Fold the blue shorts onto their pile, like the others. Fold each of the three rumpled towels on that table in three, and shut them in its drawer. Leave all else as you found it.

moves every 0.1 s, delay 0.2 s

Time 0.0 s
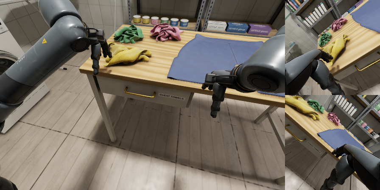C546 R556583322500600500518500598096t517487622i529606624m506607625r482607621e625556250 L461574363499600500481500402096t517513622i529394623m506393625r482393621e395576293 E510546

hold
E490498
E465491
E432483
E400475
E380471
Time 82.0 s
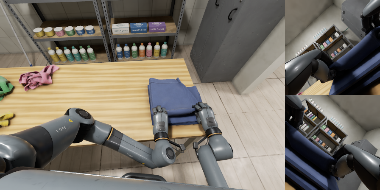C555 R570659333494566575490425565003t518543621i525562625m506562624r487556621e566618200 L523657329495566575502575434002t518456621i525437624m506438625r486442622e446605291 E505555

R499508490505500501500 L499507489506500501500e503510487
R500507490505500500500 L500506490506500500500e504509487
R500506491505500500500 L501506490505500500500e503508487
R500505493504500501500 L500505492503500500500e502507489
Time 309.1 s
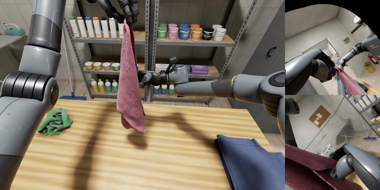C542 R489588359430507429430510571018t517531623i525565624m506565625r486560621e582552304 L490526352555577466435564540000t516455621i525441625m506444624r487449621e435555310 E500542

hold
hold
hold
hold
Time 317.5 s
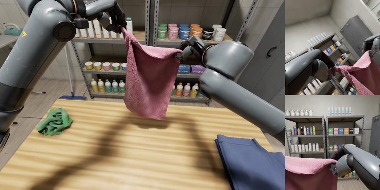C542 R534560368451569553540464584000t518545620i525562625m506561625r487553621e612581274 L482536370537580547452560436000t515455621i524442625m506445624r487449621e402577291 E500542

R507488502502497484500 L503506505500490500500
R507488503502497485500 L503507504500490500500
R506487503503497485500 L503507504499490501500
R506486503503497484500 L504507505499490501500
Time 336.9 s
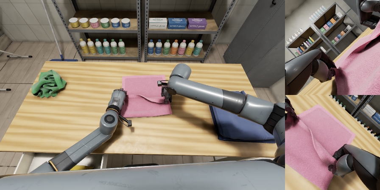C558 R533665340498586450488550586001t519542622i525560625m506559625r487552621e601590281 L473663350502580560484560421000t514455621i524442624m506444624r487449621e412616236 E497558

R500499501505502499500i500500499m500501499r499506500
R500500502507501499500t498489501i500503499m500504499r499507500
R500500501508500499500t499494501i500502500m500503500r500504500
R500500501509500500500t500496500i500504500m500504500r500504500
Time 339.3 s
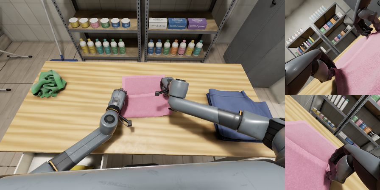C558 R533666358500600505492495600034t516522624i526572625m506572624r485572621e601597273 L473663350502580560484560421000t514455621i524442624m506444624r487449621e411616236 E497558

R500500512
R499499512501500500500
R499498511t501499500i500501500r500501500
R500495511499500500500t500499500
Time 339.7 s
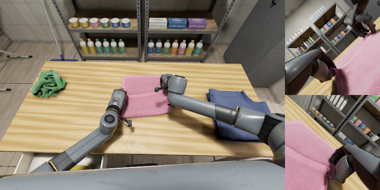C558 R533666364500600506492494600034t516522624i526572625m506572624r485572621e599596276 L473663350502580560484560421000t514455621i524442624m506444624r487449621e411616236 E497558

R499493511t500499500m500501500
R499492509499500500500
R500493508499500500500
R500494506499500500500
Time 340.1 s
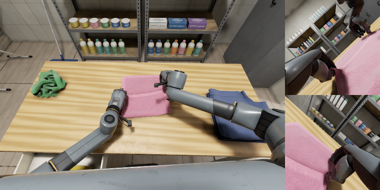C558 R532664369500600505492495600035t517521624i526573625m506573624r485573621e597595280 L473663350502580560484560421000t514455621i524442624m506444624r487449621e411616236 E497558

R500496503
R499497502
hold
hold
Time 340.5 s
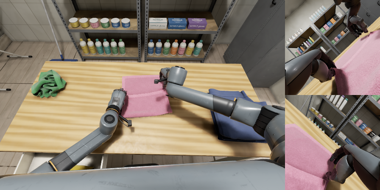C558 R532662371500600504492496600036t517521624i526573625m506573624r485573621e596594282 L473663350502580560484560421000t514455621i524442624m506444624r487449621e411616236 E497558

hold
R500500498499500500500t500499500i500501500m500501500r500501500
R500499497t500497500i500503500m500503500r500503500
R500499497499500500500
R500499496
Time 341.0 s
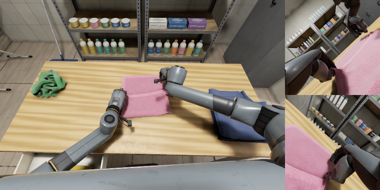C558 R532661370500600503492497600037t517520624i526573625m506573624r485573621e596594282 L473663350502580560484560421000t514455621i524442624m506444624r487449621e411616236 E497558

R500499494498500500500t500496500i500504500m500504500r500504500
R499499493498501500500t500497500i500502500m500502500r500502500
R499499493498501500500t500494500i500505500m500505500r500505500
R499500493498500500500t500498500i500502500m500502500r500502500
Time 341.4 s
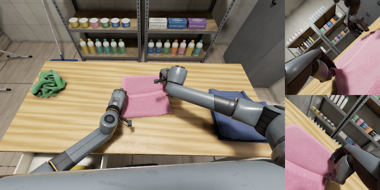C558 R532661368500600501492499600044t517517624i526577625m506577625r485577621e597594281 L473663350502580560484560421000t514455621i524442624m506444624r487449621e411616236 E497558

R500500493498500500500t500495500i501505500m500505500r499506500
R499502492498501500500t500498500i500502500m500502500r500502500
R499504491t500494500i501505500m500505500r500505500
R499507491498501500500t500498500i500502500m500502500r500501500
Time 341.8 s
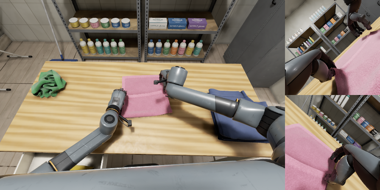C558 R532661365500600498493502600052t517512624i527581625m506581625r484582621e598594281 L473663350502580560484560421000t514455621i524442624m506444624r487449621e411616236 E497558

R500508492t500495500i500505500m500505500r500505500
R499508493t500498500i500502500m500502500r500502500e500500499
R499506495t500496500i500504500m500503500r500504500
R500504497499501500500i500502500m500502500
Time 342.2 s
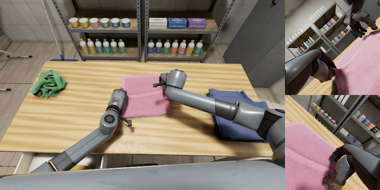C558 R531664361500600496495504600061t516508624i527585625m506586625r484585621e598595279 L473663350502580560484560421000t514455621i524442624m506444624r487449621e411616236 E497558

hold
R500501499500500500500
hold
hold
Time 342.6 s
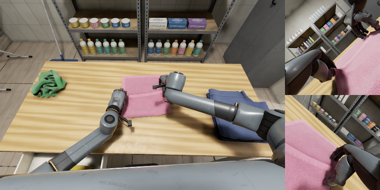C558 R531666360500600495495505600066t516505624i527588625m506588625r484588621e598595279 L473663350502580560484560421000t514455621i524442624m506444624r487449621e411616236 E497558

hold
R500502500
R500504501
R500506500
R500506500
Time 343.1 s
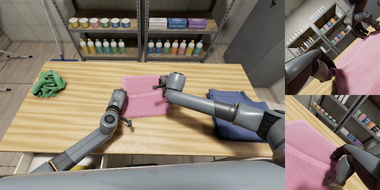C558 R531666360500600495495505600066t516505624i527588625m506588625r484588621e598595279 L473663350502580560484560421000t514455621i524442624m506444624r487449621e411616236 E497558

R500506500
R500505500
R500500500
Rt501501500
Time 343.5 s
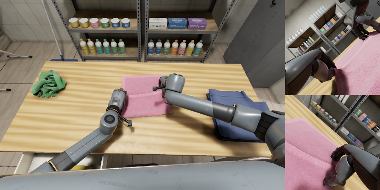C558 R531669361500600496495504600066t516505624i527588625m506588624r484588621e597596279 L473663350502580560484560421000t514455621i524442624m506444624r487449621e411616236 E497558

hold
hold
hold
hold
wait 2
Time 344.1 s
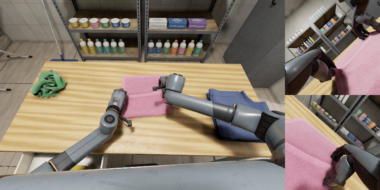C558 R531669360500600496495504600066t517505624i527588625m506588624r484588621e597596279 L473663350502580560484560421000t514455621i524442624m506444624r487449621e411616236 E497558

R500501500
R500502500
Ri500501500m500502500r500501500
R500502499t500498500i500503500m500504500r500502500
R500502498t500499500i500502500m500503501r500501500
R500502497t500495500i501506500m500507501r500504500
R500502497t500497500i500503500m500504501r500501500
R500502497t500492500i501507500m500508500r500505500
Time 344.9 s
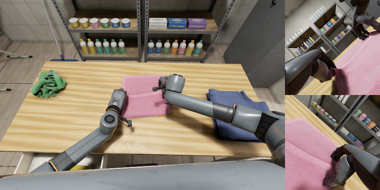C558 R531669360500600496495504600068t517505624i527590625m506590625r484589621e597596278 L473663350502580560484560421000t514455621i524442624m506444624r487449621e412616236 E497558

R500502497t500495500i500503500m500505500r500501500
R500502497t500490499i501508499m500509499r499506500
R501502498t500493499i500505499r500503500
R501502498t501491499i501508499m500510500r499506500
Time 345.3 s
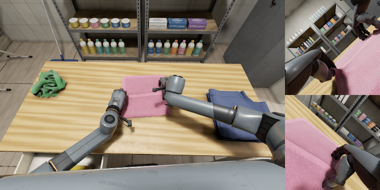C558 R531669359500600496495504600079t517499624i528595625m506595625r483593621e598597278 L473663350502580560484560421000t514455621i524442624m506444624r487449621e412616236 E497558

R501502497i500504500r500503500
R501502497t501493498i501506499m500509500r500505500
R501502498t500496498i500500501m500507499
R501502498t500495498i500500501m500508499r500505500
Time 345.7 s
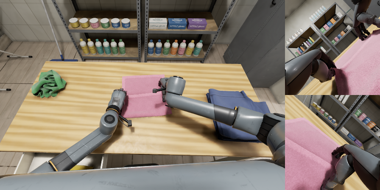C558 R531669358500600496495504600096t517489623i529603624m506603625r483599621e598597277 L473663350502580560484560421000t514455621i524442624m506444624r487449621e412616236 E497558

R500502498t499500500
R500502498t500503501m500504500
Rt500504502m500501500
Rm500499500
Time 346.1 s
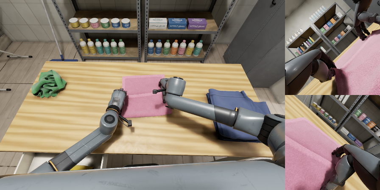C558 R531669357500600496495504600096t517486621i529604624m506610624r482604621e598597276 L473663350502580560484560421000t514455621i524442624m506444624r487449621e412616236 E497558

Rt500502501i500499501m500497501
Rm500496501
Rm500495501
Ri500496501m500497501r500498500 L500501500
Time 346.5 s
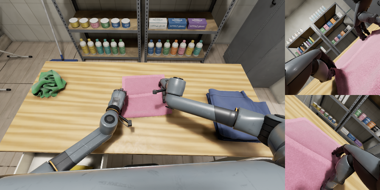C558 R531669357500600496495504600096t517489622i529604624m506610624r482604621e599597276 L473663350502580560484560421000t514455621i524442624m506444624r487449621e412616236 E497558

Rt500505501i500494501m500496501r501494500 L500501501499500500500t505483492i499515494m500507497
Rt500507502i499493501m500495501 L500502501498500500500t504494498i499509497m500503498r500497500
Rt500507502i500494501m500494501r500495500 L499502501498500500500t503509502i500499500m500496500r499493500
Rt500504501r500496500 L499502501498500500500t502508503i500501500m500499500r499494500
Rt500501500i500498500 L497502502497500500500t502514502i501494500m500494500r499492500
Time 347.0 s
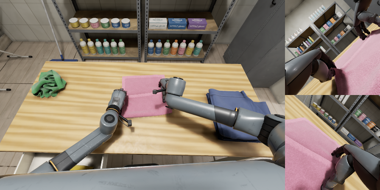C558 R531669357500600496495504600095t517492623i528599625m506607624r483599621e599597276 L473664350502581559484559421000t514456621i524442625m506444625r487448621e412616236 E497558

Rt500499500 L495501502496500500500t501508501i500498500m500499500r500497500
Rr500498500 L493501502496499500500t500508500i501494500m500494500r499493500
L492500502496499500500t500501500i500499500m500499500r500498500
L491500501497499500500t500502500i500497500m500496500r500496500
